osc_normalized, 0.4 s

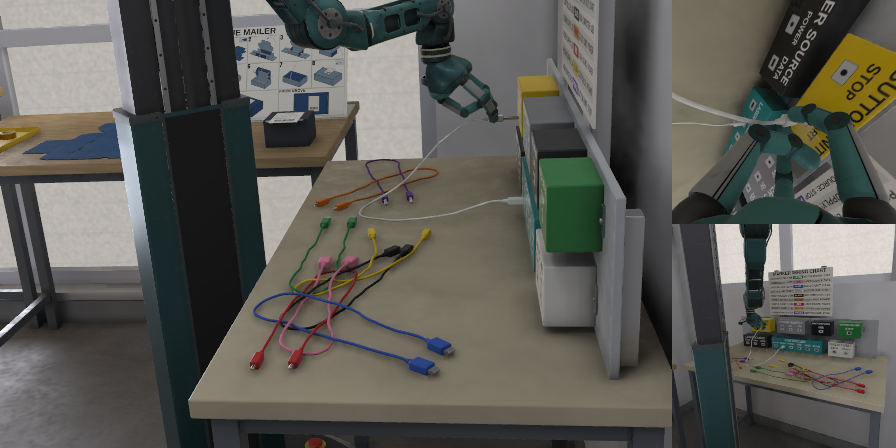R 117 543 167, 42 53 -74, 46 57 68, 21, tips 0 29 105, 12 7 150, -11 6 150. Base. Camera 1424 -544 554, -83 46 -33, 51 86 -7

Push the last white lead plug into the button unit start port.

[0.036, 0.044, 0.000, 0.000, 0.000, 0.000, 0.92, 0.000, 0.000, 0.000, 0.000, 0.000, 0.000, 0.000, 0.000, 0.000, 0.000, 0.000, 0.000]
